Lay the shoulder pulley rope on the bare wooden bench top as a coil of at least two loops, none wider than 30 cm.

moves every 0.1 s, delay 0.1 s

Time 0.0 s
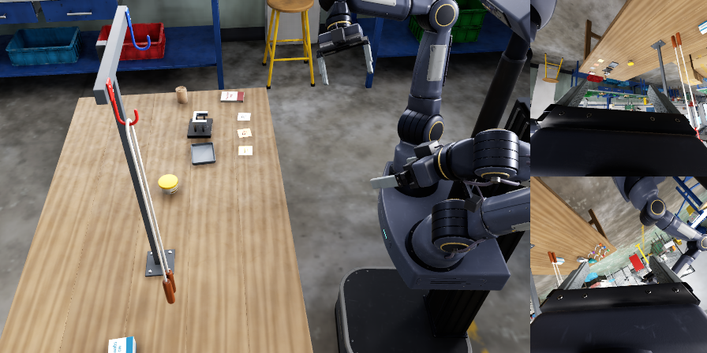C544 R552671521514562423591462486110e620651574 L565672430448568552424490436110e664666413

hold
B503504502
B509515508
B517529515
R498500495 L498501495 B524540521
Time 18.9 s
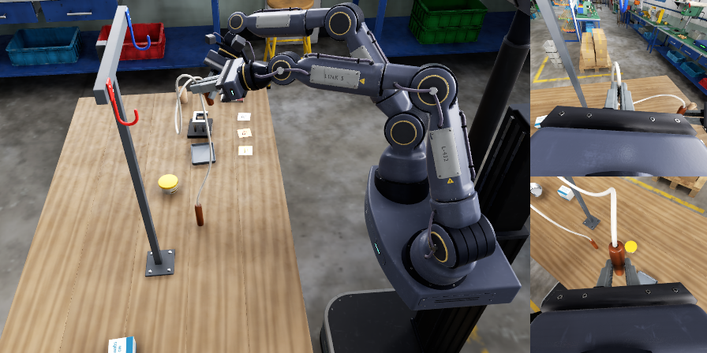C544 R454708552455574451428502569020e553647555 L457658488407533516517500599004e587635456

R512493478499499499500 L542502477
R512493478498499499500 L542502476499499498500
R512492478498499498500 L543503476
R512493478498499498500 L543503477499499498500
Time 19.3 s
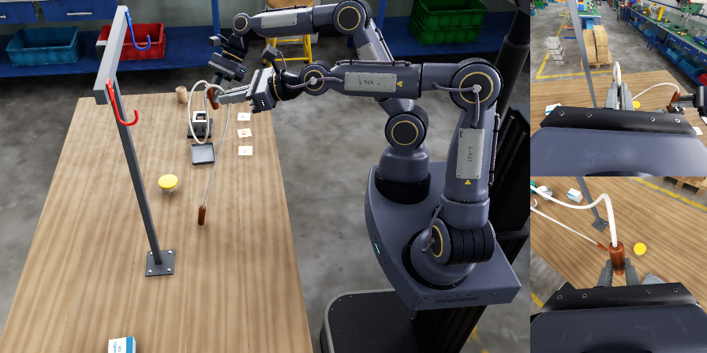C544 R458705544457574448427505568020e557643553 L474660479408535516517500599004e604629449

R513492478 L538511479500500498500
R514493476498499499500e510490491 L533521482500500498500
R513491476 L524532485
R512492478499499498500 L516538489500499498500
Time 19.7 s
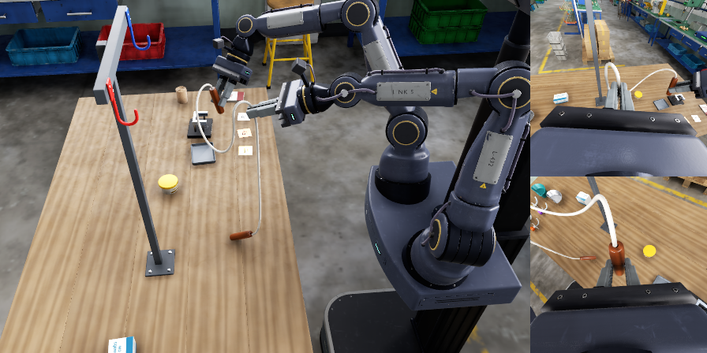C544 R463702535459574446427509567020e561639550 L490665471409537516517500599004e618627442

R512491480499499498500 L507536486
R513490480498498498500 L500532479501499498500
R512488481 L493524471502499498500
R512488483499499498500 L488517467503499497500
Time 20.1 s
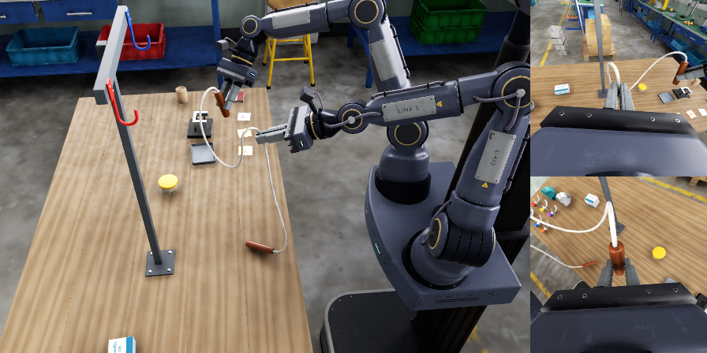C544 R468699527462573444426512566020e565636548 L493679465409539515516499599004e619628443

R511488484499499498500 L486513464504499497500
R511488485 L486511464504499498500
R511487485498499499500 L486511464504499498500
R512486485498499498500 L485511463504499498500
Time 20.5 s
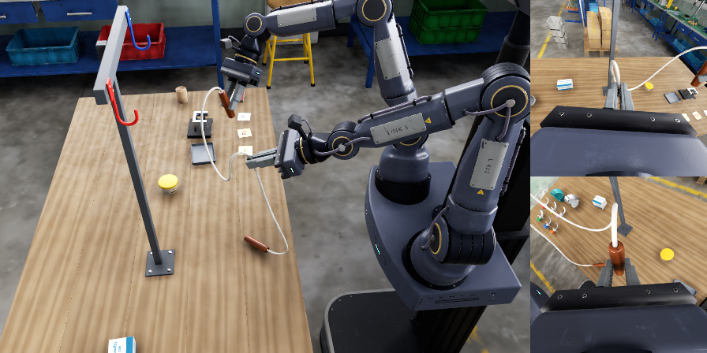C544 R472695520464573442425514565020e569633546 L487686452411542516514494599004e608624432

R512487485 L485512463503499498500
R511487485499499498500 L485512464503499498500
R511487486 L485512466504499498500
R511487486499499499500 L484512467504499498500
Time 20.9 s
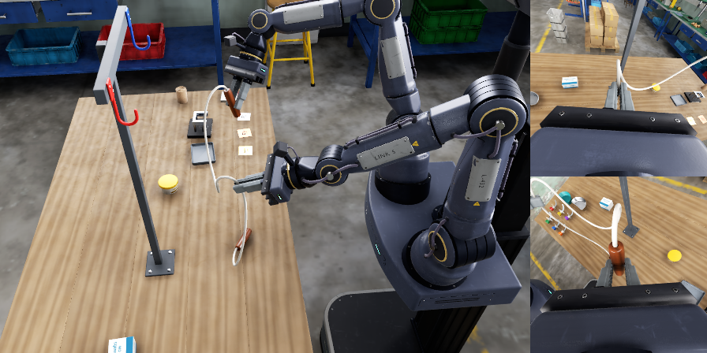C544 R476690514466573441425518564020e573632545 L481691437412544516513489599004e598622418

R512487485499499498500 L482515472505499498500
R512486484498498498500 L478521479505498498500
R512486484 L475525489506497497500
R511488486499499498500 L474527499507497497500e460512505
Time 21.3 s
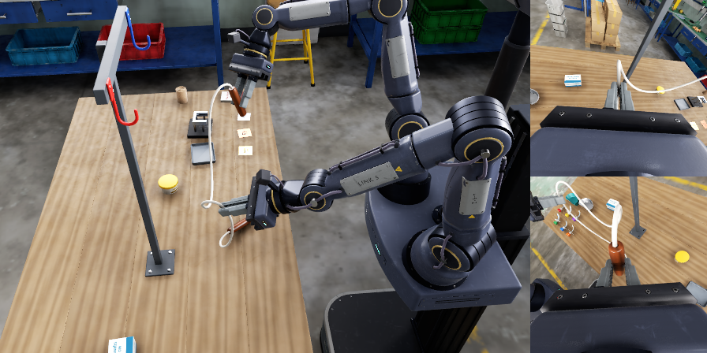C544 R481684508469573439425520562020e576630544 L473698426412545518510482598005e586625406

R511487486499499498500 L474527506507497497500e460513510
R511487486499499498500 L474527510507498497500e462515512
R512488486499499499500 L476527513507498497500e464517513
R512488485499499499500 L477527517507497497500e466518514
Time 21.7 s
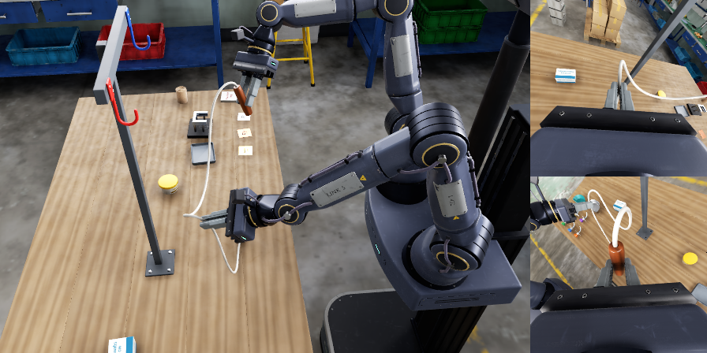C544 R485680503472573437424523561020e579629544 L461709427414547519505472596004e571630409

R512488485498499498500 L480525521507497497500e470518517
R513489484 L482526524507497497500e472519520
R513491483499499499500 L487525526507497497500
R514492482499499499500 L490524528507497497500
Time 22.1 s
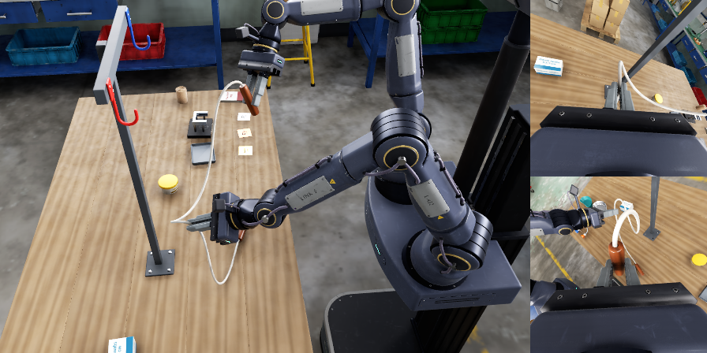C544 R489675497474572436424526560020e582628543 L452721436415549520500462593004e558637416

R515493481499499498500 L495524530507497497500
R515494480499499498500 L499524531507497497500
R516495479499499498500 L503524531506497497500
R515496480 L507523530506497498500
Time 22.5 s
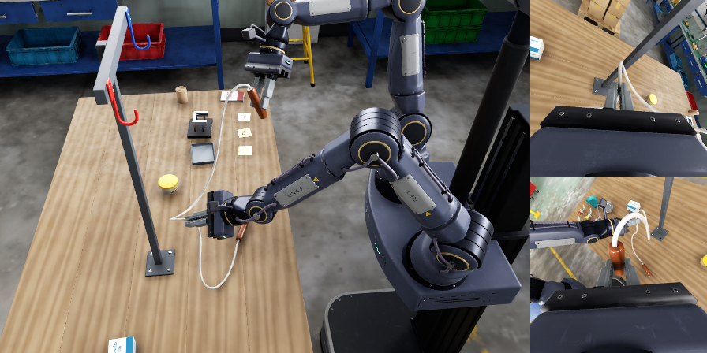C544 R495673489477572434424529558020e585627543 L449731448417551522494453588004e551644426

R516496479499499499500 L513524530506497498500
R516496479499499498500 L517524527506497497500
R516496479499499498500 L521524525505498497500
R516496479 L524523521505498497500
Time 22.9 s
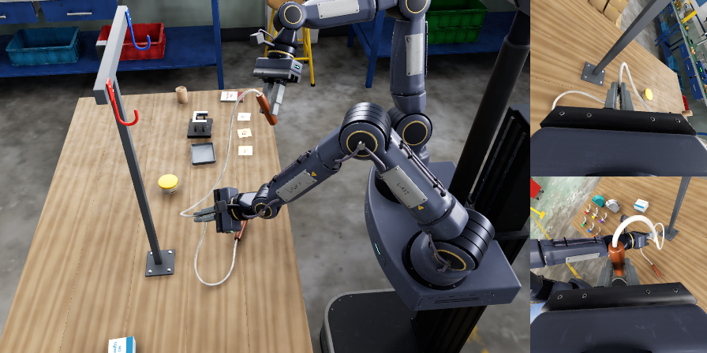C544 R500671481479571433424531557020e588627543 L453741460418552522488446584004e549649438

R516496479499499499500 L528523517504498497500
R516496478499499498500 L530523514504498497500
R516497478499499498500 L533522509504498498500e504506517
R516496478499499498500 L535522504503498498500
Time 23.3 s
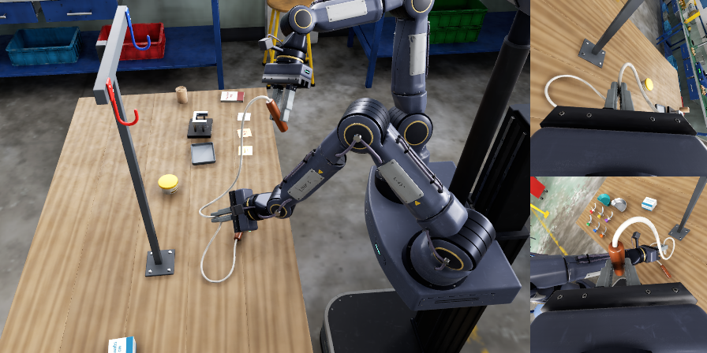C544 R507670473481571432424534556020e590627543 L463751468419554523484442580004e550652446

R517496479 L536520498502499498500
R516496479500499499500 L535519494502499498500
R515497480500499499500 L532517489502499498500
R513497482499499498500 L528515488
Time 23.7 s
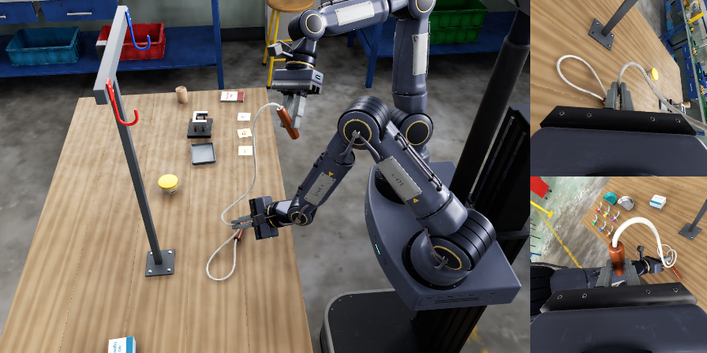C544 R513669464484571431424536555020e591627542 L477760468420556523480439577004e551654450

R511498486 L521511489501500499500
R508498490 L514508493500500499500
L507504496
hold
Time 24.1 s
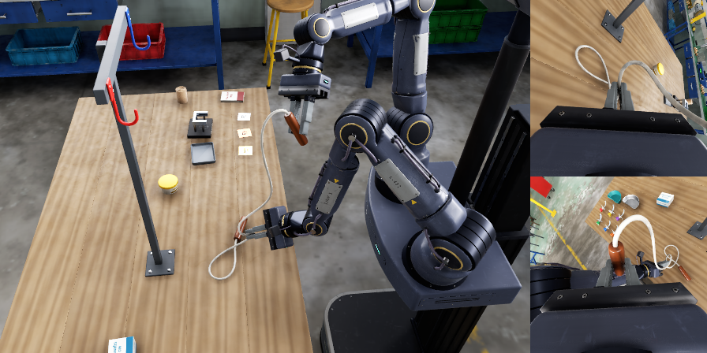C544 R517668458486571431425537554020e591627542 L486765464421557524479439576004e549655449

hold
L501499500
hold
hold
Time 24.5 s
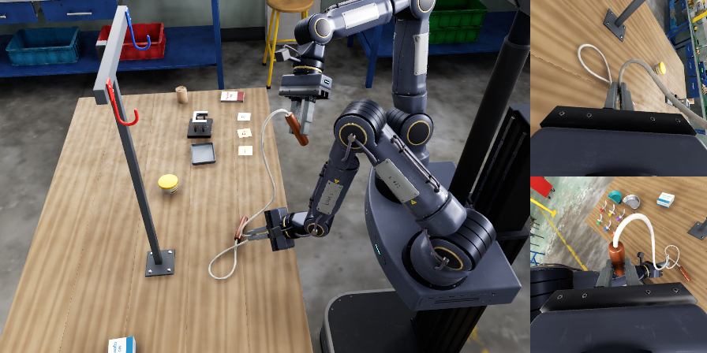C544 R517668458486571431425537554020e591627542 L487765464421557523479439577004e549655450

hold
hold
hold
hold
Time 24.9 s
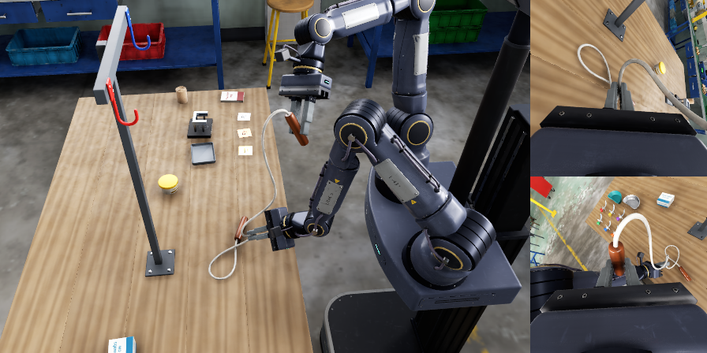C544 R517668458486571431425537554020e591627542 L487765464421557523479439577004e549655450

hold
hold
hold
hold
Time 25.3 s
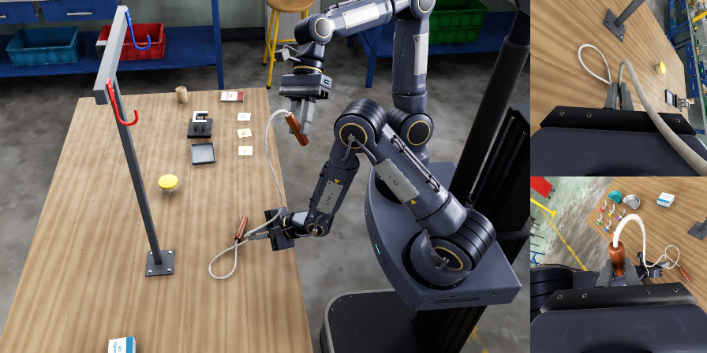C544 R517668458486571431425537554020e591627542 L487765464421557523479439577004e549655450

hold
hold
hold
hold
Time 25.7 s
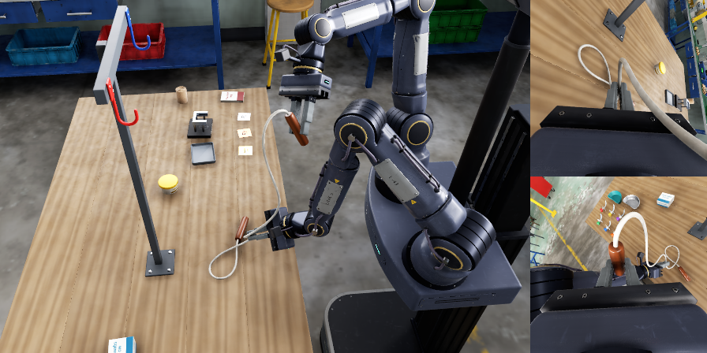C544 R517668458486571431425537554020e591627542 L487765464421557523479439577004e549655450

hold
hold
hold
hold
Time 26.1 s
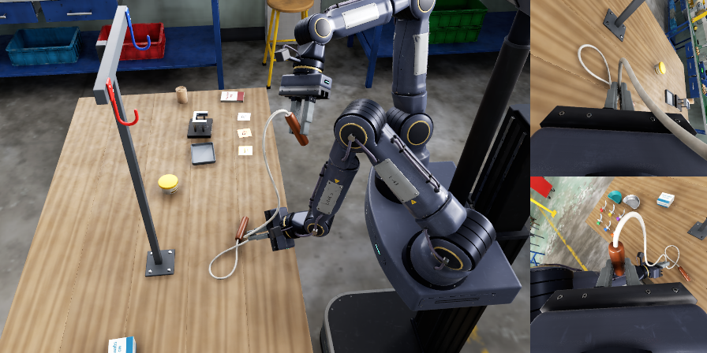C544 R517668458486571431425537554020e591627542 L487765464421557523479439577004e549655450

hold
hold
hold
hold
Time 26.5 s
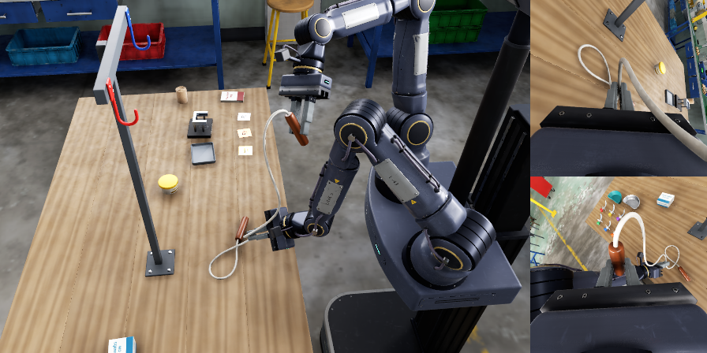C544 R517668458486571431425537554020e591627542 L487765464421557523479439577004e549655450

hold
hold
L501499499500500500536
hold
